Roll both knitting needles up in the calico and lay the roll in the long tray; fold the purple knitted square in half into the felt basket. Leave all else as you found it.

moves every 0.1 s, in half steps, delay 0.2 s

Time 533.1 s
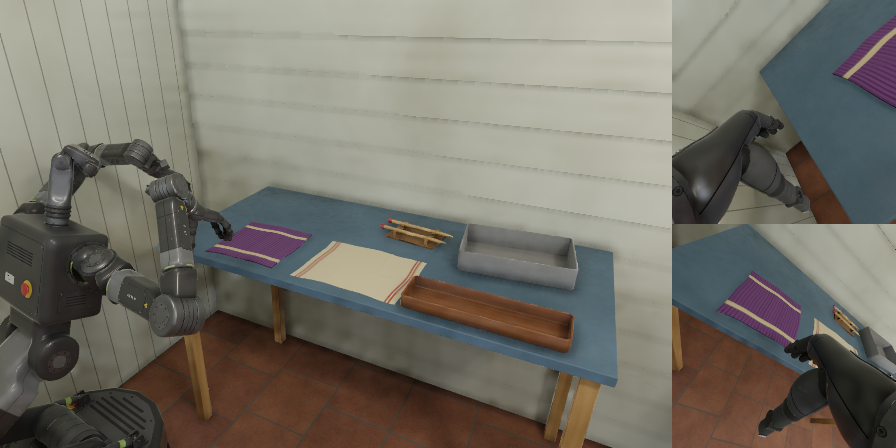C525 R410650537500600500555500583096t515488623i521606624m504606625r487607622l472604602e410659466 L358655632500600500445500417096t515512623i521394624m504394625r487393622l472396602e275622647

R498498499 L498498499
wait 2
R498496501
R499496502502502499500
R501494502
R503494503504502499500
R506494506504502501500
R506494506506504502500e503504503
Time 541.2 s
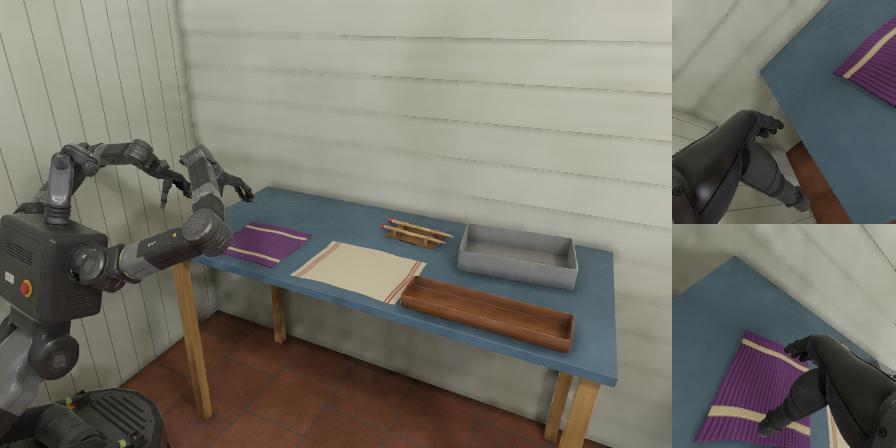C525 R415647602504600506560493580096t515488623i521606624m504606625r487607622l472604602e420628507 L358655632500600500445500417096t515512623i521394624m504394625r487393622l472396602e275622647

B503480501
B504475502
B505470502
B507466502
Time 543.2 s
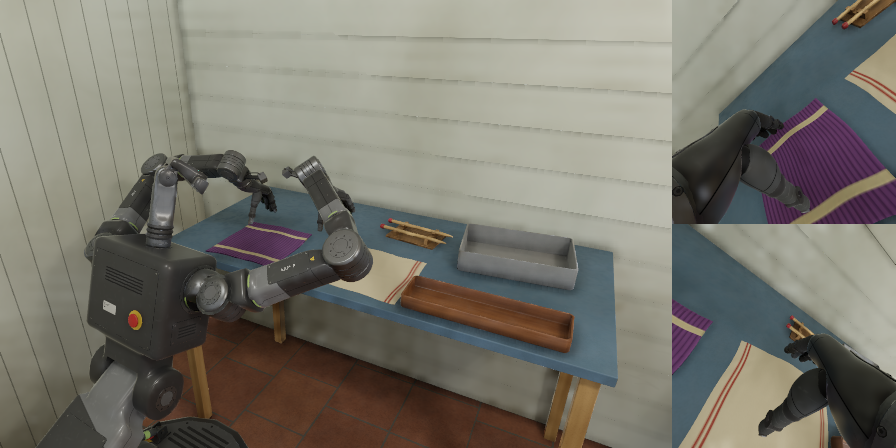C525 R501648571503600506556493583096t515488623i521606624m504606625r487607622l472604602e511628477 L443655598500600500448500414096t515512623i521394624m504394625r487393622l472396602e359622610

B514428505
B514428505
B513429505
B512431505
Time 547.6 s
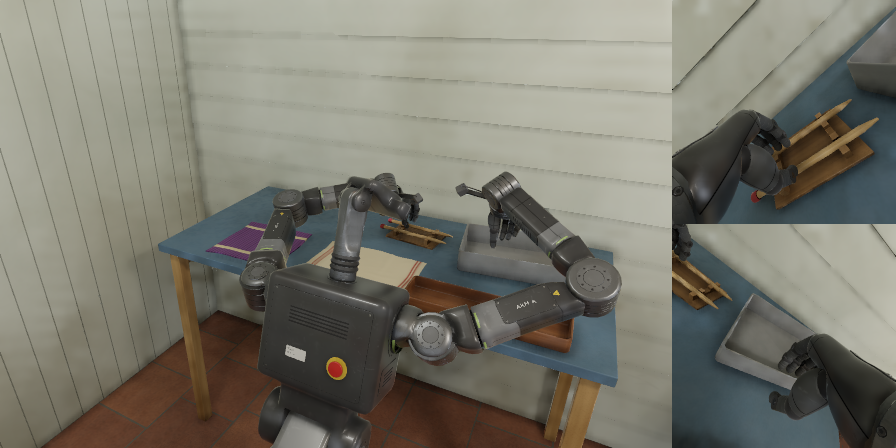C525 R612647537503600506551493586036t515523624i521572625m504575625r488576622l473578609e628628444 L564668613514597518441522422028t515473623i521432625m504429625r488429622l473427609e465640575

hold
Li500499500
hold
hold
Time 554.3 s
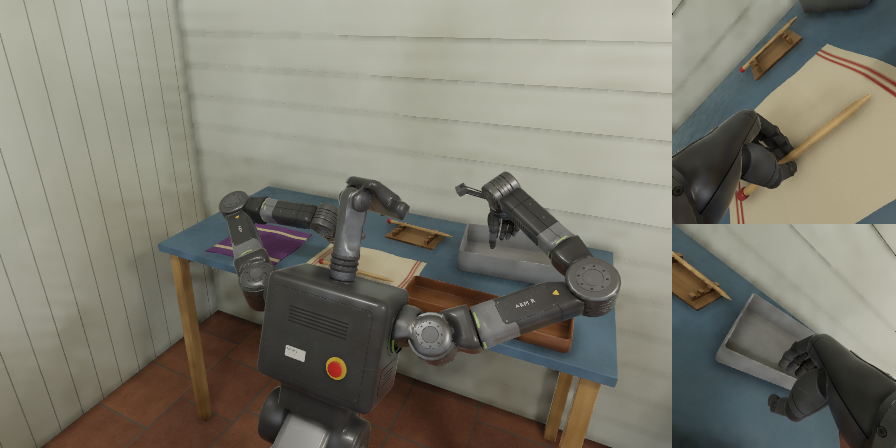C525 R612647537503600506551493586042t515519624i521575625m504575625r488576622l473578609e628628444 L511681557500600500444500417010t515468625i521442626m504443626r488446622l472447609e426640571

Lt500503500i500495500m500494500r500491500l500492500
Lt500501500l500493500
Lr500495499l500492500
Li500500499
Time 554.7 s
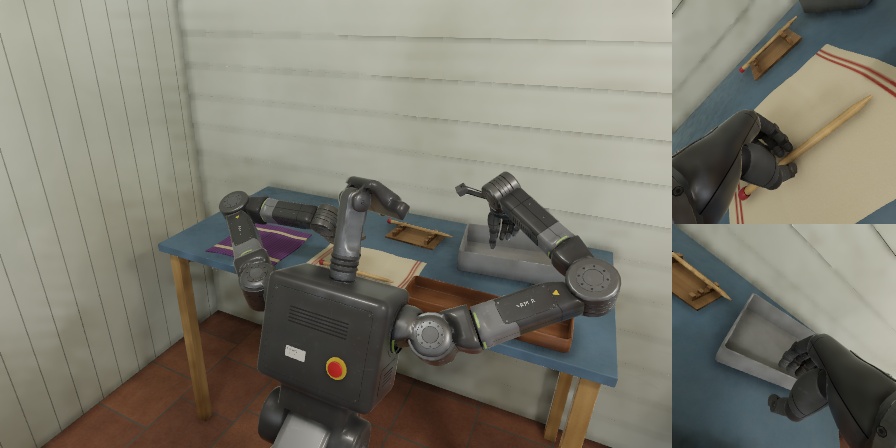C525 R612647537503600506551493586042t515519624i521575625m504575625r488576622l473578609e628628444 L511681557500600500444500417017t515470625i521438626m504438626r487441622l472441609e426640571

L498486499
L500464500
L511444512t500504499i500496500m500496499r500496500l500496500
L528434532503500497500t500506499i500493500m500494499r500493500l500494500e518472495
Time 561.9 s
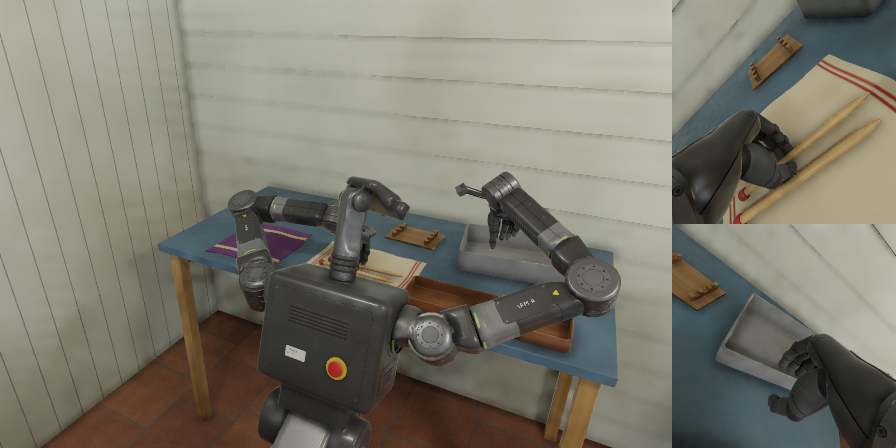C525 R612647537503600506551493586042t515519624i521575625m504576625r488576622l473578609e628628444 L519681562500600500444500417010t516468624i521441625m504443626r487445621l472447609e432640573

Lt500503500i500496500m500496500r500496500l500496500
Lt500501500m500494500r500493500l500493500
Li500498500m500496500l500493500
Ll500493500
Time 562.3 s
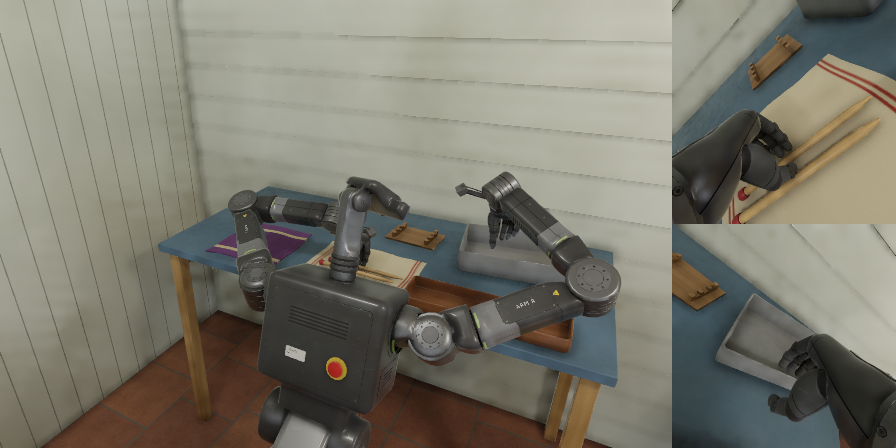C525 R612647537503600506551493586042t515519624i521575625m504576625r488576622l473578609e628628444 L519681562500600500444500417017t516470624i521438625m504439626r487441621l472442609e432640573

hold
Lt499500500
L498490499
L498466499
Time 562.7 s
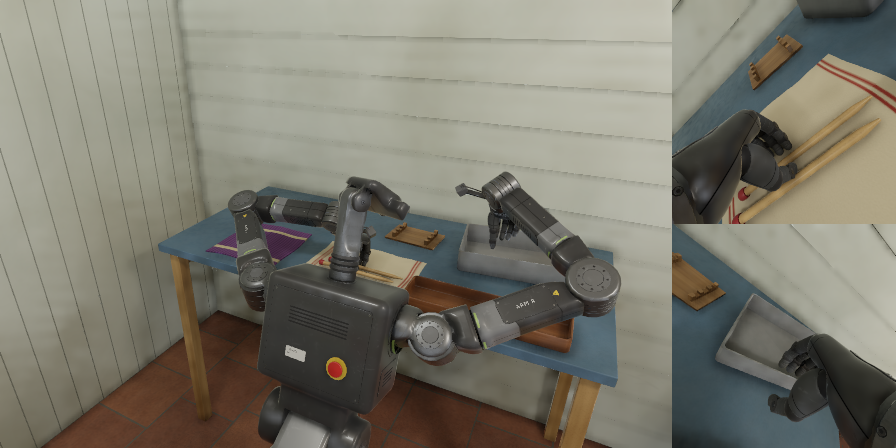C525 R612647537503600506551493586042t515519624i521575625m504576625r488576622l473578609e628628444 L519681562500600500444500417019t516470624i521436625m504436626r487436621l472434609e432640573

L496444501500496500500t500504500i500496500m500496500r500496500l500496500
L489436503500486500500t500509500i500490500m500491500r500490500l500491500
L486446504498480499500t500511500i500489500m500489500r500489500l500489500
L489468503m500493500
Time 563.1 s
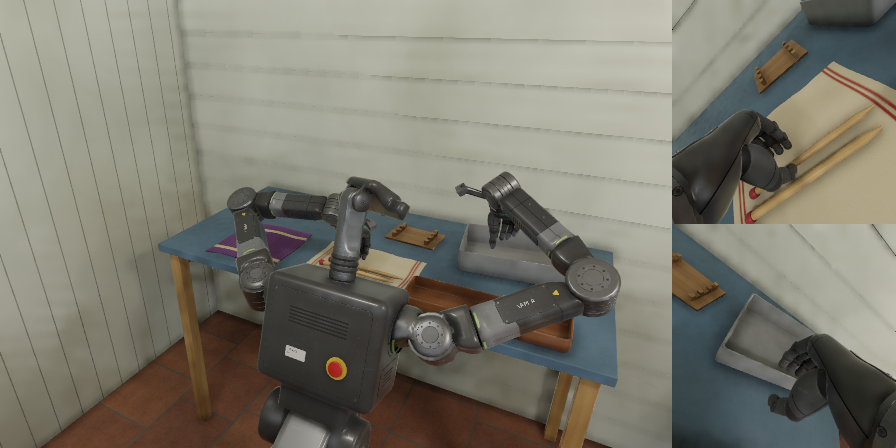C525 R612647537503600506551493586042t515519624i521575625m504576625r488576622l473578609e628628444 L518674562500600500446500416023t515473624i521434625m504434626r487434621l472431609e433638573

L494488500500496500500
Lt500501500
L498498499
hold
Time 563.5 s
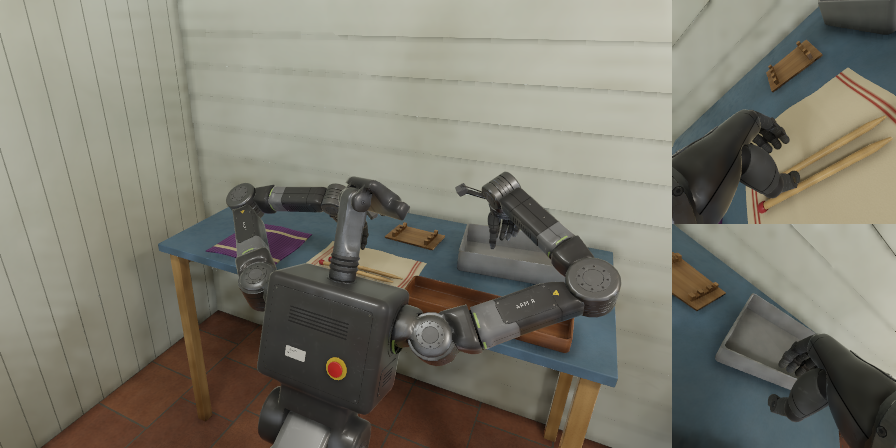C525 R612647537503600506551493586042t515519624i521575625m504576625r488576622l473578609e628628444 L517668562500600500453500412042t515482624i521425625m504425626r487424621l472422609e433634571

hold
L500500500
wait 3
B499501500
B492507500
B481515500
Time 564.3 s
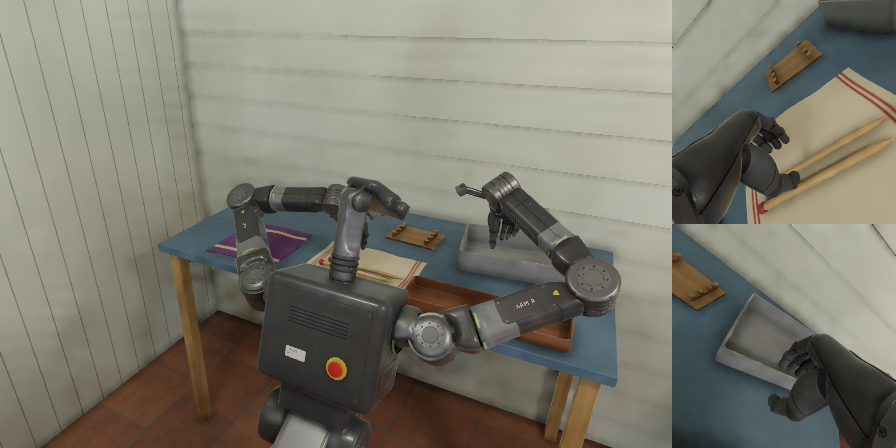C525 R612647537503600506551493586042t515519624i521575625m504576625r488576622l473578609e628628444 L517668563500600500453500412042t515482624i521425625m504425626r487424621l472422609e433634572

B468525500
B459532500
B454537499
B453538499
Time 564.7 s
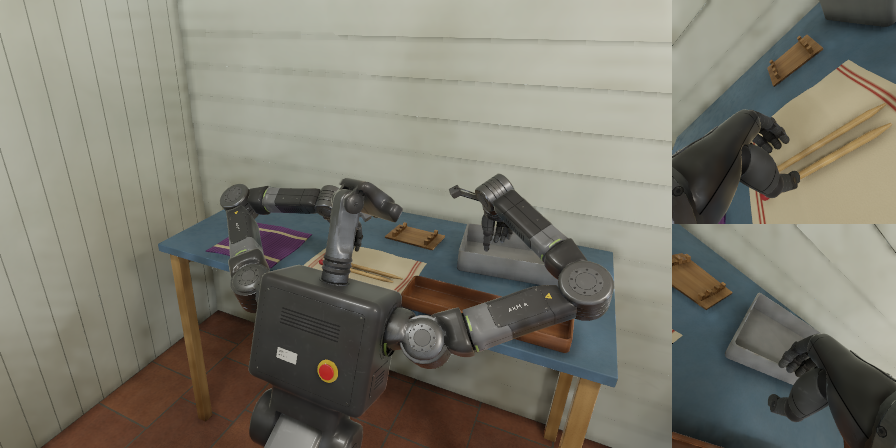C525 R605648534503600506551493586042t515519624i521575625m504576625r488576622l473578609e620628440 L510669559500600500453499412042t515482624i521425625m504425626r487424621l472422609e424634568

B455536499
B462530500
B471523500
B482514500
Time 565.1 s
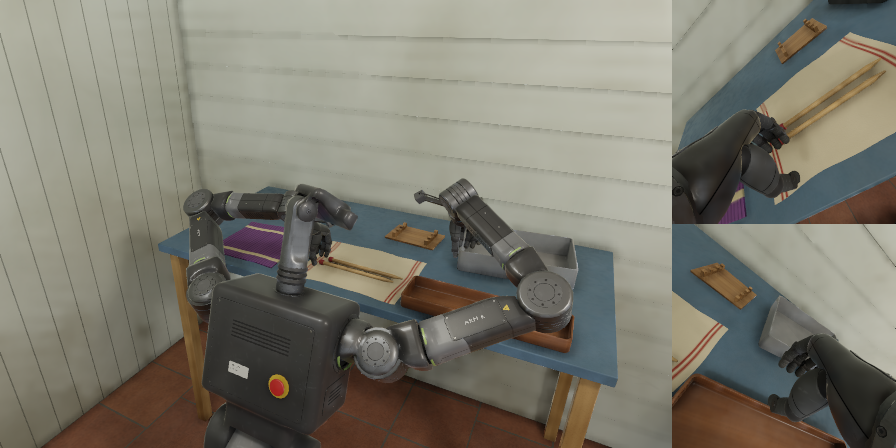C525 R581647523503600506551493586042t515519624i521575625m504576625r488576622l473578609e597628430 L486668549500600500453500412042t515482624i521425625m504425626r487424621l472422609e402634558

hold
hold
hold
hold
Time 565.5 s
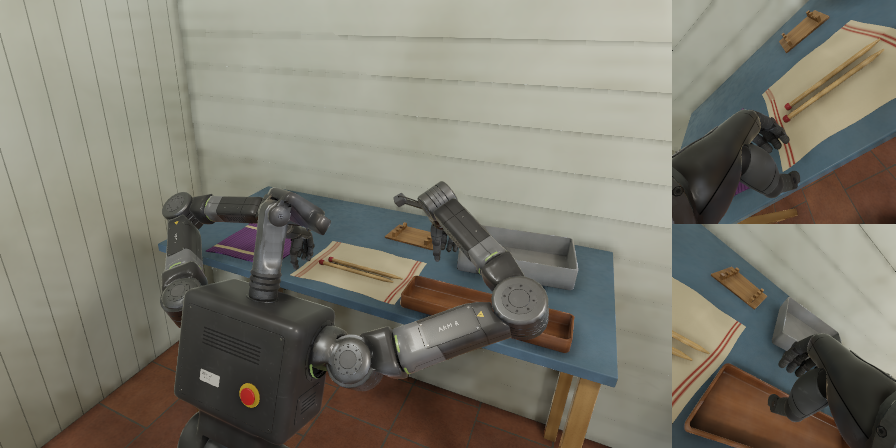C525 R571647519504600506551493586042t515519624i521575625m504576625r488576622l473578609e587628426 L475668545501600500453500412042t515482624i521425625m504425626r487424621l472422609e393634554

hold
hold
hold
hold
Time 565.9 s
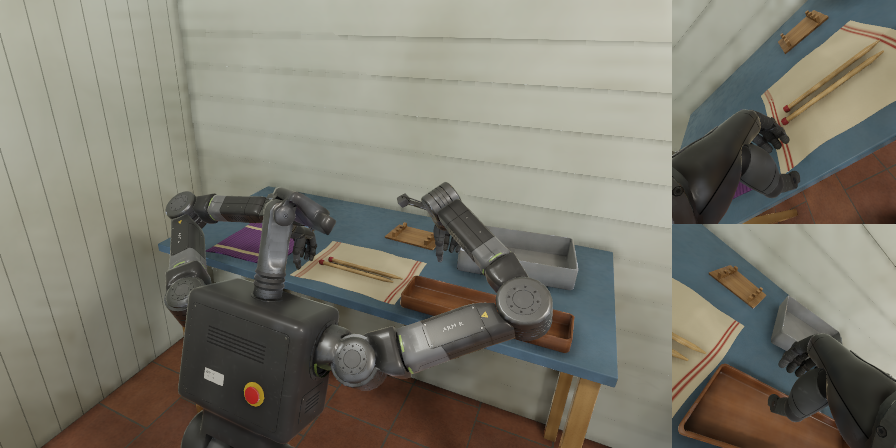C525 R572647519503600506551493586042t515519624i521575625m504576625r488576622l473578609e587628426 L477668545500600500453500412042t515482624i521425625m504425626r487424621l472422609e393634554

hold
hold
R474512503t500498500i500501500m500501500r500501500l500501500 L504508520t500501500i500499500m500499500r500499500l500499500
R450530508498498501500 L510520543500498500500
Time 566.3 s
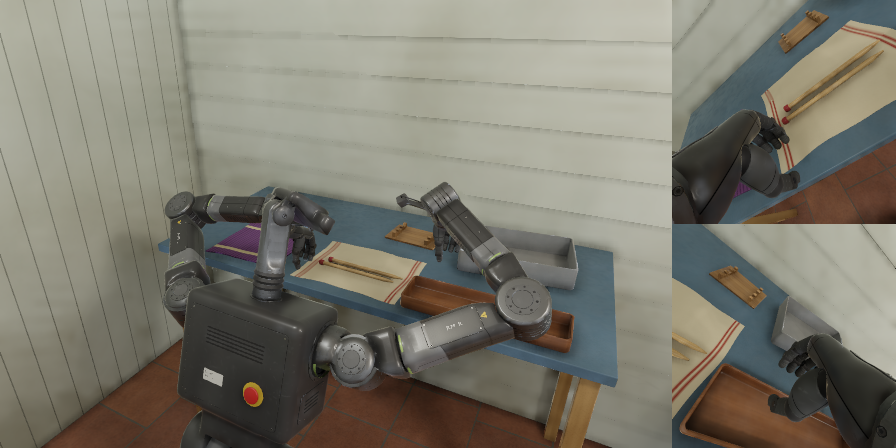C525 R572647519503600506551493586042t515519624i521575625m504576625r488576622l473578609e587628426 L477668545500600500453500412042t515482624i521425625m504425626r487424621l472422609e393634554

R429546514496496501500 L513526554500496500500
R421552518496496501500 L511522547
R416554516495496503500e493492550 L506512527
R414554515497496503500
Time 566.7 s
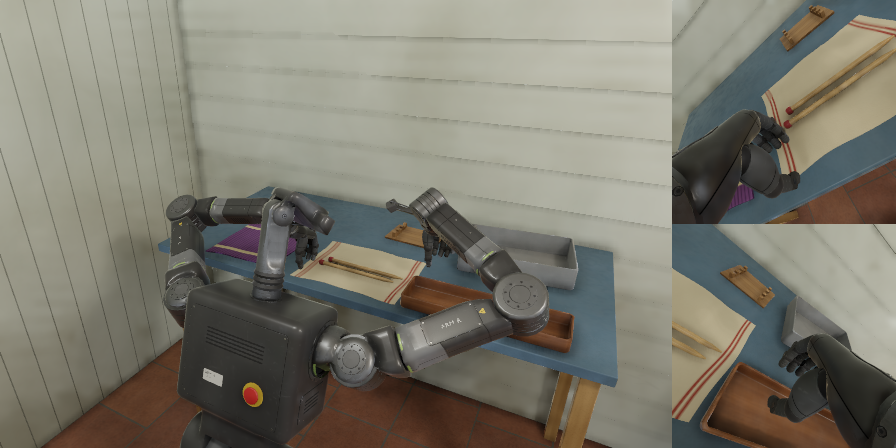C525 R564653521503600505550495586044t515517624i521576625m504576625r488577622l472579609e587626429 L479672552500600499454500411043t515482624i521424625m504424626r487423621l472421609e393637555

R416556514497496503500
R421558513496494501500 L499498498
R434550511496496501500
R451538510498498501500e490502545
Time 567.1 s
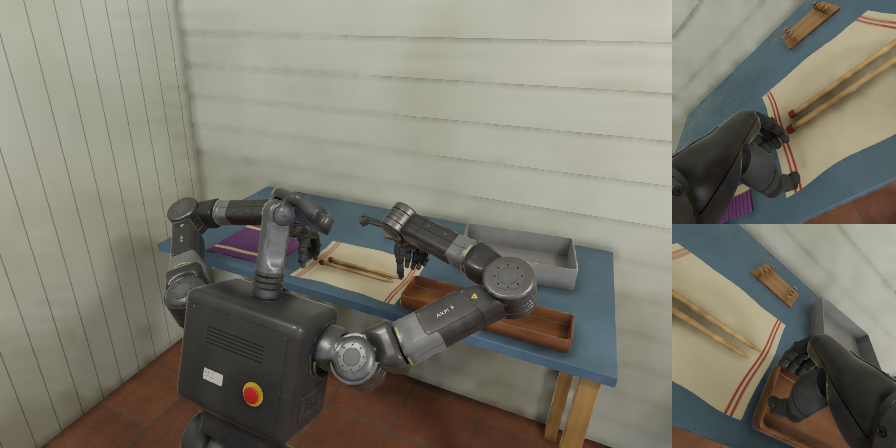C525 R546665524501600502548498588044t515517624i521576625m504576625r488577622l472579609e584624440 L480674556500600500454500411044t515483624i521424625m504424626r487423621l472421609e393639556

R474520504
hold
hold
hold
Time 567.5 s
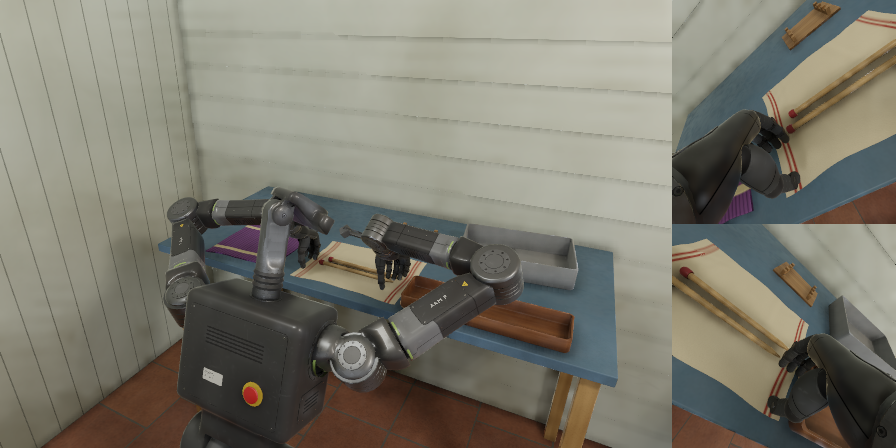C525 R536674526500600500546500589044t515517624i521576625m504576625r488577622l472579609e582623449 L480674556500600500454500411044t515483624i521424625m504424626r487423621l472421609e393639556

hold
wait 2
R501496498
hold
hold
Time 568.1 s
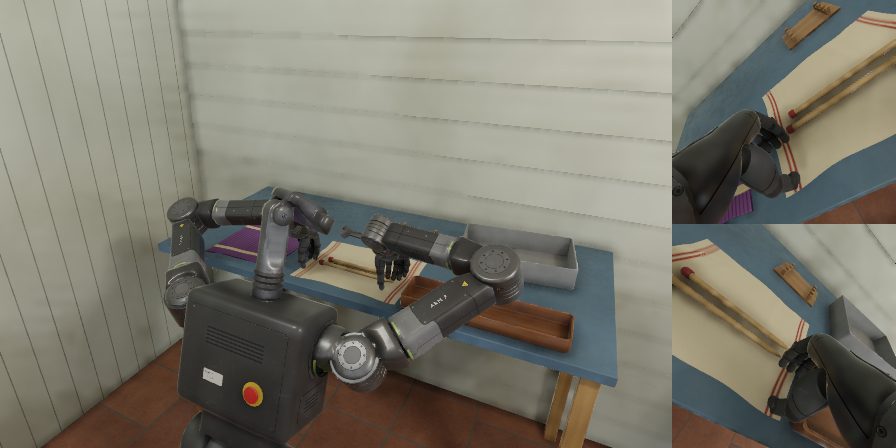C525 R536674526500600500546500589044t515517624i521576625m504576625r488577622l472579609e582623449 L480674556500600500454500411044t515483624i521424625m504424626r487423621l472421609e393639556

hold
R500508500500498500500 L498506499
R500526500 L499524498500498500500
R498538499 L497538497
R498542499 L499542498
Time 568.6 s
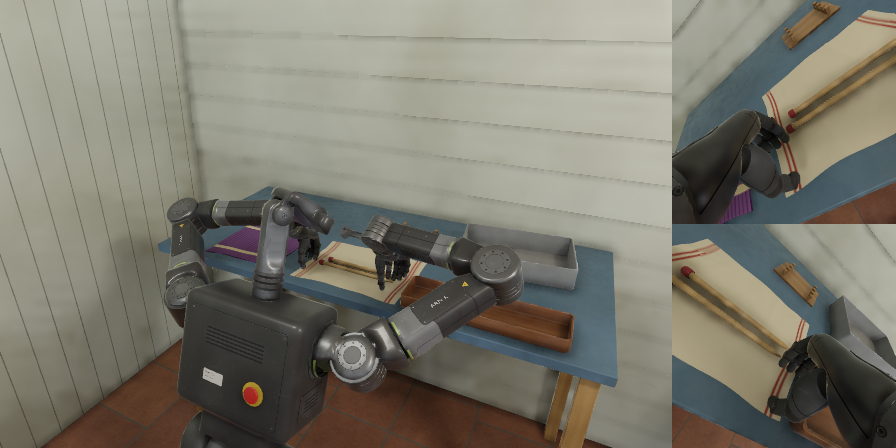C525 R536675526500600500546500589044t515517624i521576625m504576625r488577622l472579609e582623449 L480675556500600500454500411044t515483624i521424625m504424626r487423621l472421609e393639556

R499534498 L499532498
R499520498 L499520498
R499514498499498502500 L499514498
R501512498 L499512498
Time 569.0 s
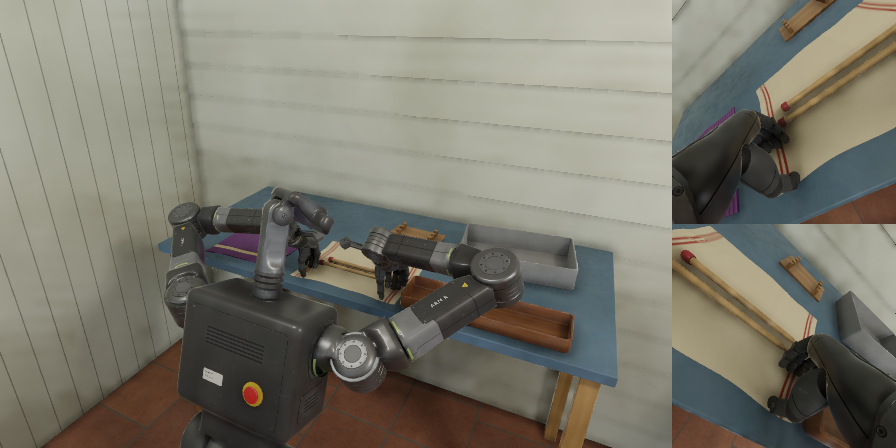C525 R536682526500600501545499589044t515517624i521576625m504576625r488577622l472579609e583626450 L479682556501600501455501411043t514482624i521424625m504424625r487423621l472421609e393643556

R501510498t500504500i500495500m500496500r500495500l500495500 L499510498t501496500i500505500m500505500r500505500l500505500
hold
R499508498m500496500r500495500l500495500 L499508498499500502500i500505500r500505500l500505500
Rt500504500i500495500m500496500r500495500l500495500 Lt501496500i500505500m500505500r500504500l500505500
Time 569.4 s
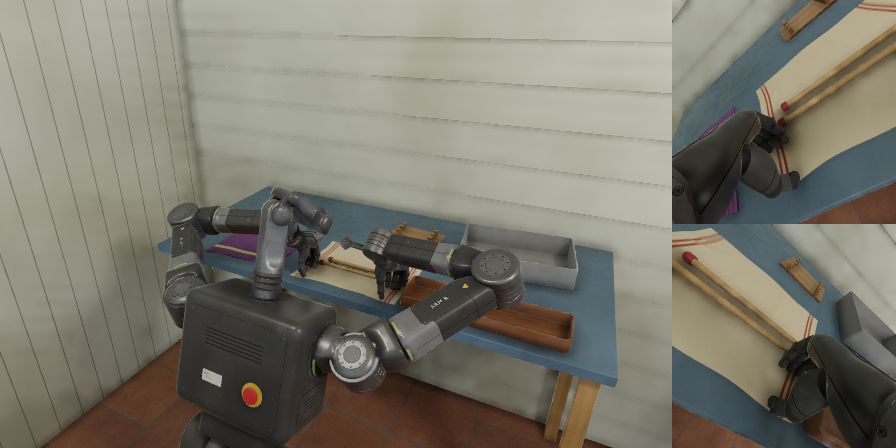C525 R536682527500600501545499589042t515518624i521575625m504574625r488574622l472576609e583626450 L479682556501600500455501411041t514482624i521425625m504426625r487426621l472424609e392643556

R499506496i500495500m500496500r500495500l500495500 L499506498i500505500r500504500l501505500
Rt501504500i500495500m500496500r500495500l500495500 Lt500495500i500505500m500505500r500504500l501505500
Rt501504501i500494500m500496501r500495500l500495500 Li500505500m500505500r500504500l500505500
R499506496t501504501m500496501r500495500l500495500 Lt500495500i500505500m500505500r500504500l500505500
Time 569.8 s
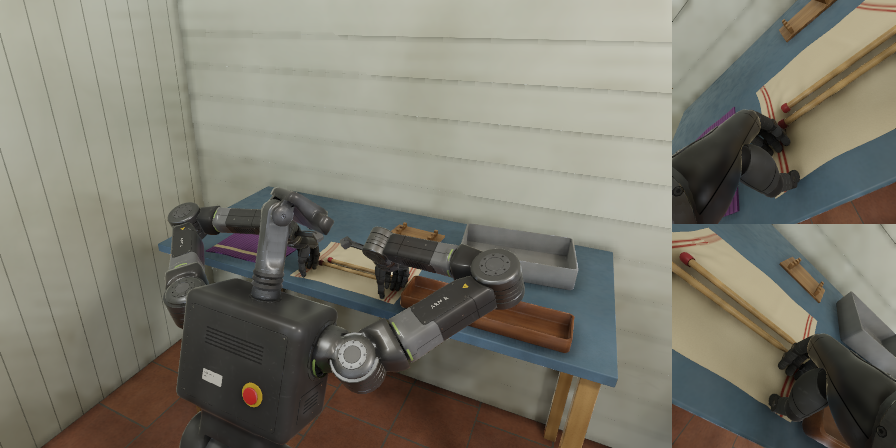C525 R536682527500600501545499589036t514520624i521572626m504570625r488568622l472570609e583626450 L479682556501600501455501411035t515480624i521429625m504432625r487432621l472430609e393643557

Rt500505500i500494500m500495500r500495500l500495500 L499506498t500495500i500506500m500505500r500504500l500505500
Rt500506500i500494500m500494500r500495500l500495500 Lt501495500i500506500m500505500r500504500l500505500
Rt500507500i500494500m500495500r500495500l500495500 Lt501494500i500506500m500505500r500504500l500505500
Rt500507500i500493500m500495500r500494500l500495500 L499506498t500494500i500506500m500505500r500504500l500505500
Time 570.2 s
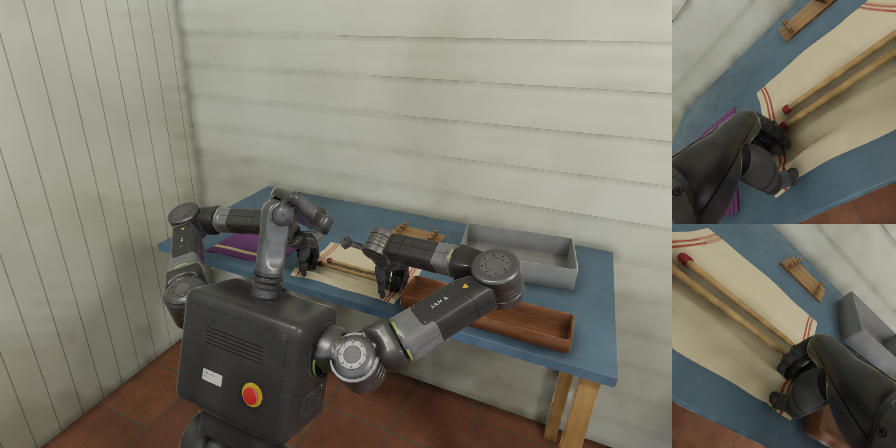C525 R536682526499600500545500590027t515523625i521566626m504564625r488561622l472563609e583626450 L479681556501600501455501411025t515477624i521434626m504438625r487437621l472437609e393643557

Rt501508500i500493500m500495500r500494500l500495500 Lt500494500i500506500m500505500r500504500l500505500
Rt501509499i500493499m500495499r500494500l501495500 Lt500494500i500507500m500505500r500505500l500505500
R501506498t501509499i500493499m500495500r500494500l501495500 Lt500494500i500507500m500505500r500505500l500506500
Rt500510499i500494500m500495500r500494500l500495500 L499508498t500493500i500507500m500505500r500505500l500506500
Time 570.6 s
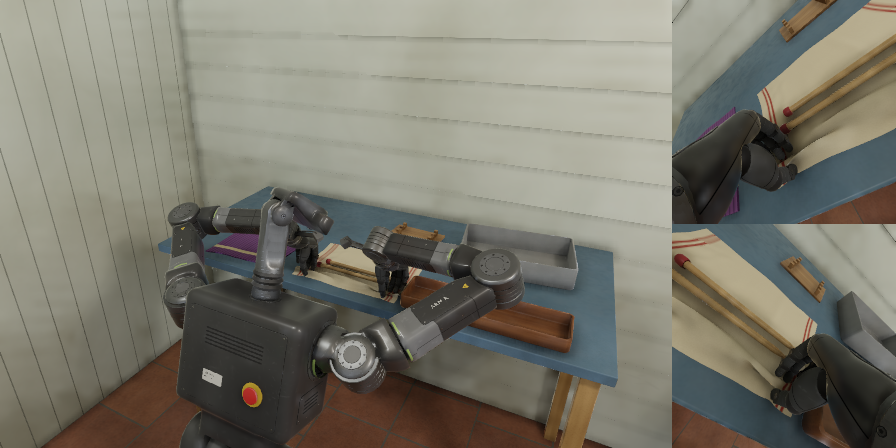C525 R536681526499600500545500590015t514528625i521558626m504557626r488554622l472557609e583626450 L479681556501600501455501411013t515471625i521441626m504444625r487442621l472443609e393643557

Ri500495500m500495500l500495500 Lt500493500i500508499m500505500r500505500l500505500
Rt500508499i500494499m500495500l500496500 Lt500493500i500508498m500505500r500505500
Rt500508499m500495499 Lt500493500r500505500
Rt500505499i500498499m500499499 Lt501493498i499506498m501502499
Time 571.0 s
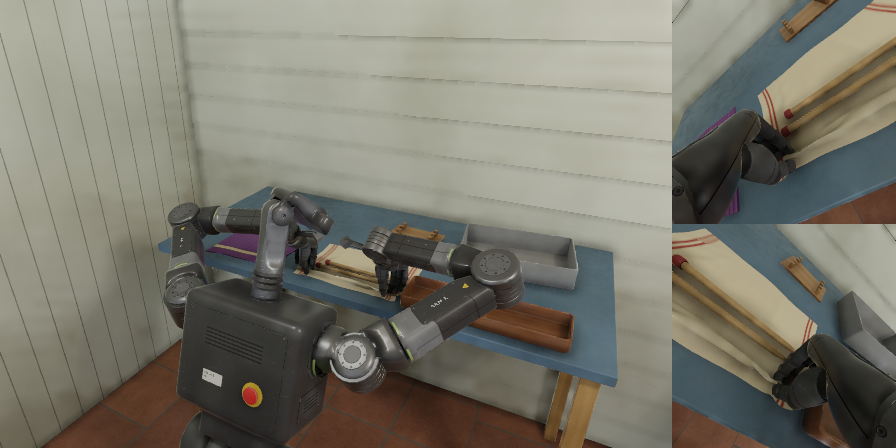C525 R536682526499600500545500590002t515535625i521551626m504551626r488548622l472551609e583626450 L479681556501600501455501411000t515464625i522448626m504450626r487448622l472450610e393643557

R501508498t501512497i500494498m500497499 L498508499t501485495i498510496m501505498
Rt502519494i499491497m500496498 Lt502479492i498513495m501506497
Rt502523492i499490496m501494498 Lt502478492i498513495
L498506499
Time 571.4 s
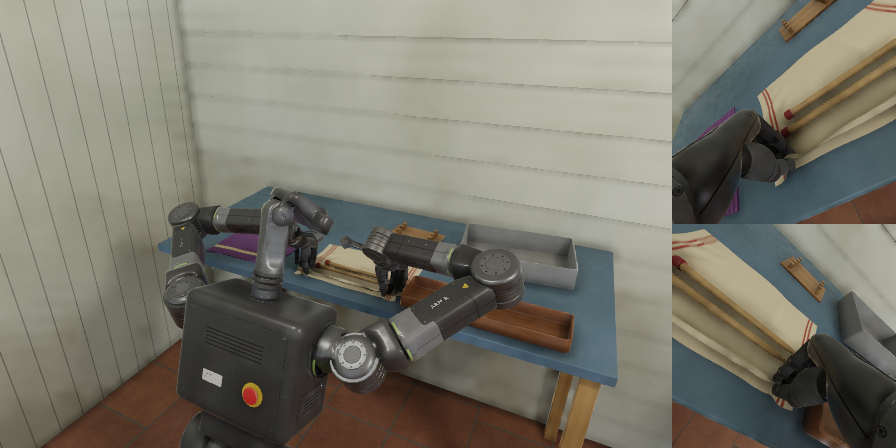C525 R536681526499600500545500590000t514535626i521549625m504550626r488547622l472549609e583626450 L480681555501600500455500411000t515463625i521450626m504452626r487452622l472451609e393643557

R501506498 Lm500506497
Ri498489495
Rt503521492
hold
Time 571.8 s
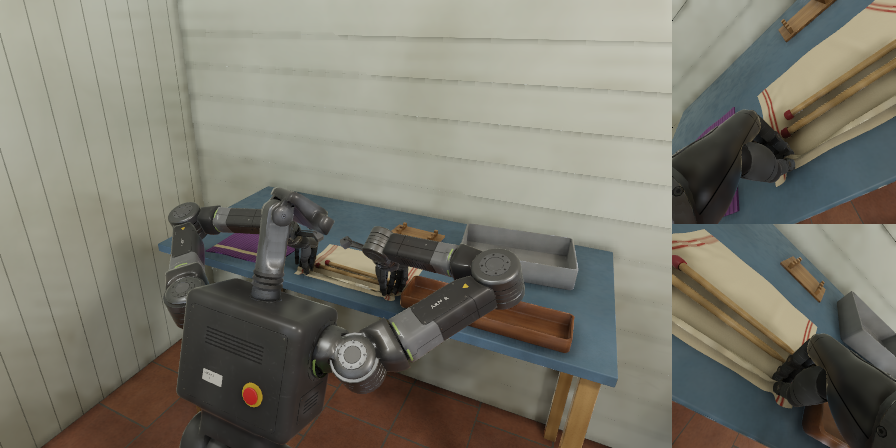C525 R536682526499600500545500590000t514538625i522550626m505548625r488547622l472549609e583626450 L480681555500600500455500411000t514463625i520450625m504453626r487452621l472451609e393643557

Ri498488495
R500496500498502499500 L500498500498500501500
R501480504494502500500m500496498 L504482501494500505500
R500466508491502501500 L505466504492500506500
R498460506493500504500 L506460502493502504500
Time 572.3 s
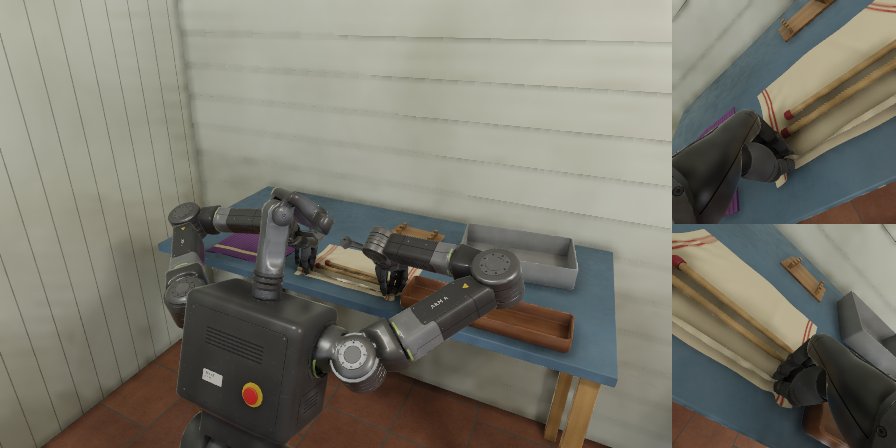C525 R536681526499600500545501589000t514539625i522551626m505548625r488547622l472549609e583626450 L480681555500600499455500411000t514463625i520450625m503453626r487452621l472451609e393643557

R497470503494500505500t503518493 L504472499495502503500
L502486499
R500496500
hold
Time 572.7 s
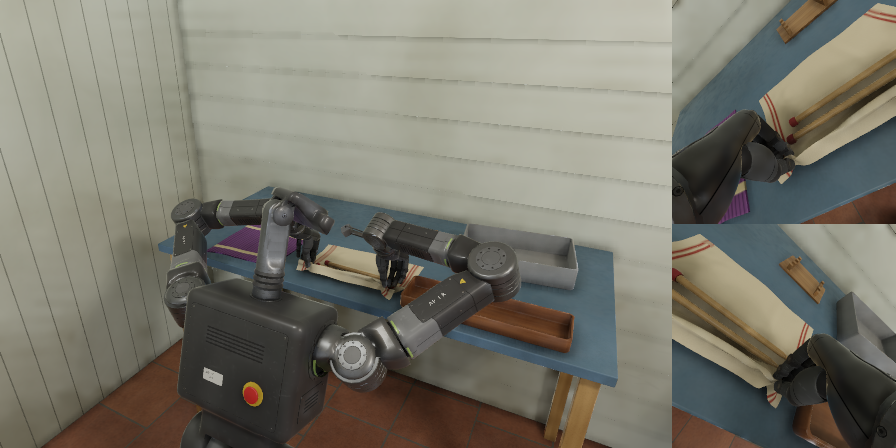C525 R535675528497600494545506589000t514540624i522551626m505546625r488547622l472549609e581622451 L481675556497600494455494411000t514463625i519450625m503453626r487452621l472451609e395640557

hold
hold
hold
R499502498
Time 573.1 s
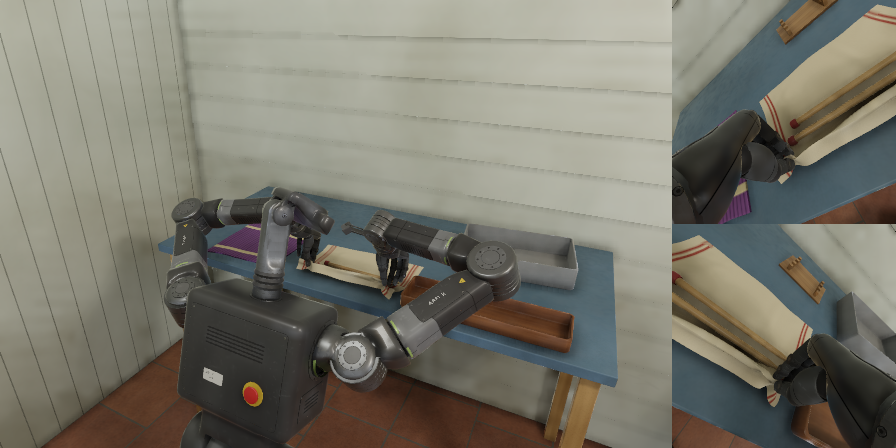C525 R536675528497600494545507589000t514540624i522551626m505546625r488547622l472549609e581622451 L481675556497600494455493411000t514463625i519450625m503453626r487452621l472451609e396640556

hold
hold
hold
hold
hold
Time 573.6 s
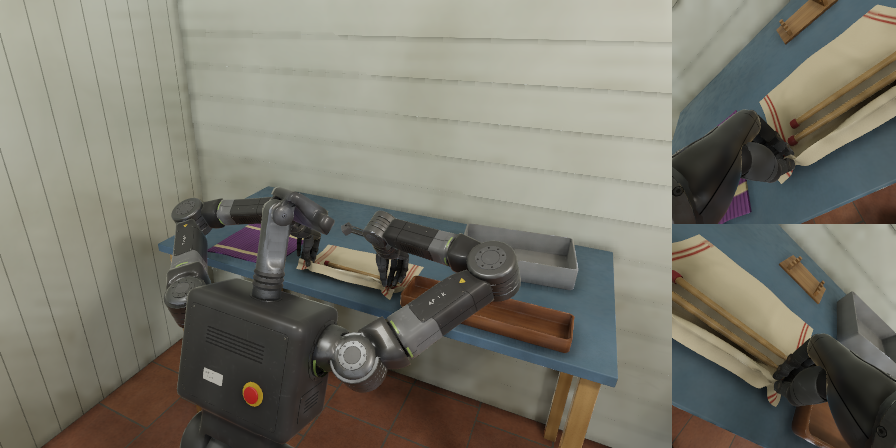C525 R536675528497600494545507589000t514540624i522551626m505546625r488547622l472549609e581622451 L481675556497600494455493411000t514463625i519450625m503453626r487452621l472451609e396640556

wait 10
R501498502 L499498502
R509496517 L509496519
R519494535e498510520 L518496537
R523496547e496512526 L525498547
R525498549e494510527 L526500550
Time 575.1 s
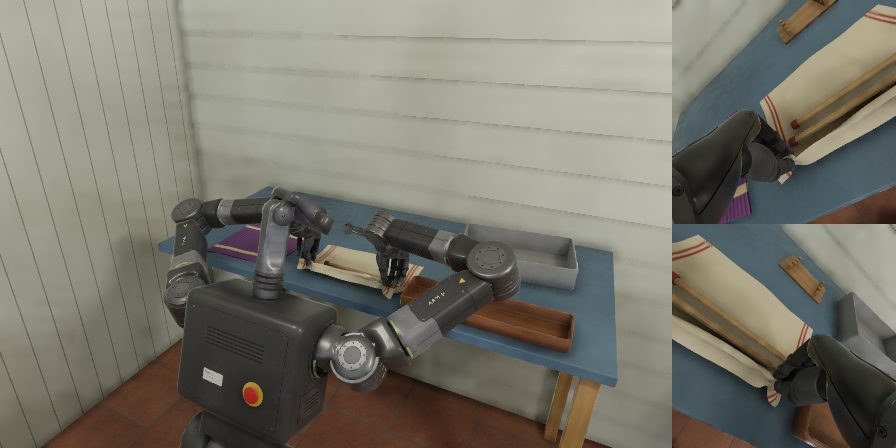C525 R536675529497600494546507589000t514540624i522551626m505546625r488547622l472549609e580622451 L482675558497600494455493411000t514463625i520450625m503453626r487452621l472451609e396640557

R526502550e494510527 L525502549500500500500
R524504545501500498500e494510527 L523506547
R519516535 L519516535
R512524522 L512524522
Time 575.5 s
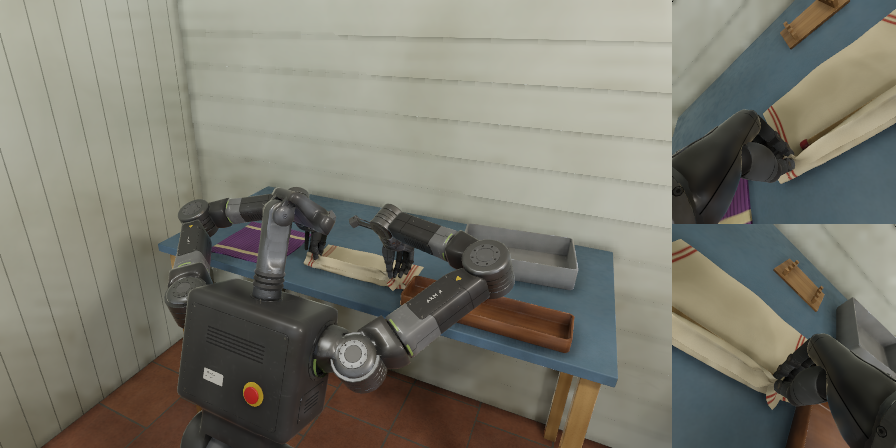C525 R541675540497600493545507589000t514540624i522551626m505546625r488547622l472549609e579624456 L487675568496600494455493411000t514463625i520450625m503453626r487452621l472451609e400641558

R509518513t502511495i499494497m500502499r499504500l499504501 L507516512t502486495i501506498m501500499r500496501l500496500
R504504507t501498499i499508501m499512502r499513500l499510501 L504504507t502499498i502493500m500489500r500489501l499490500
R503496505t501488500i499514500m499515501r500516500l500516500 L503498505t501508499i501485500m500483500r500486500l500484500
R503496505t501486501i499516500m500513500r501510500 L503498505t501511500i500488499m501484500r501490499
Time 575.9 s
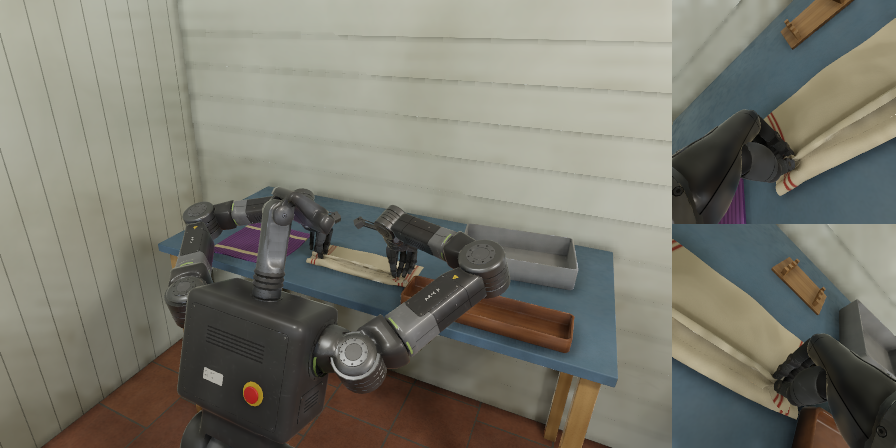C525 R545679546497600493545507589000t514540624i522551626m505547625r487548622l472550610e579626460 L490679574496600494455493411000t514463625i520450626m503452626r487452622l472450609e402644559

R502498507i500508499m500509500r501508500l501506499 L503498505i500489500m501491500r501491499l500491500
R503492505t500496500m500505500l501505499 L503492505t500504500i500495500l501496500
R501470502 L502472501i500498500
R504442499t500499500i500501500m500502500r500502500l500504500 L507452492501500496500
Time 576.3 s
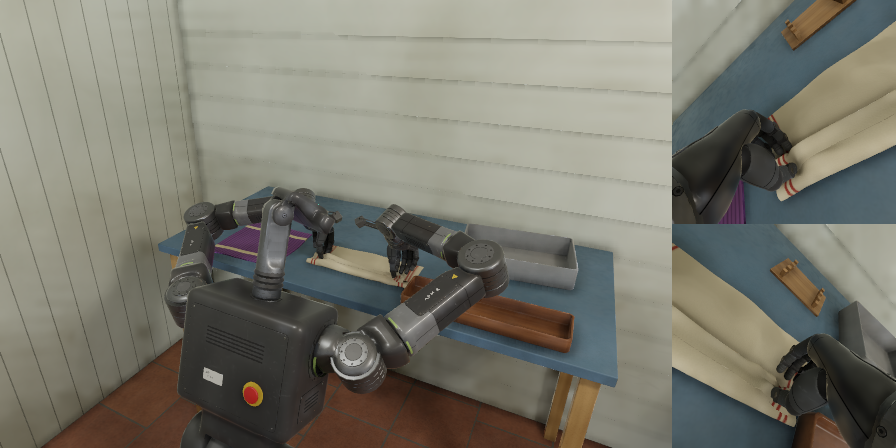C525 R545679547498600493546507589022t515528624i521567626m504564625r488563622l472565609e579626461 L491679576496600494455493411021t515471624i521436625m504434625r488437621l472434609e403644559

R521424498502500499500t500493500i500507500m500507500r500507500l500508500 L521450467504502487500e506478495
R545422497504500499500t500488500i500512500m500512500r500511500l500511500e504490480 L537462442507504477500e505486497
R570424496507500498500t500485500i500515500m500515500r500512500l501512500e510498474 L549474423511506470500e511494499
R583432496506500495500i500510500m500510500r500510500e513502472 L554482418512506468500
